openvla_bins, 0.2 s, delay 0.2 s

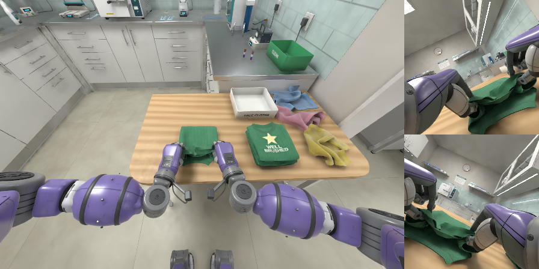R 48 60 554, -23 -5 97, -3 -100 -6, 0, tips 16 39 123, 17 56 123, 7 44 70, -10 41 61. L -77 66 549, 18 -7 98, 2 100 6, 0, tips 16 -37 122, 17 -55 124, 6 -44 72, -10 -40 64. Base. Head 0 52. Camera 1312, 0 -62 -78

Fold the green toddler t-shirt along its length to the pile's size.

128 130 128 128 128 128 1 128 128 128 128 127 127 128 128 127 128 129 127 128 129 128 128 128 128 0 128 127 128 128 129 128 128 128 127 128 128 127 128 128 128 128 128
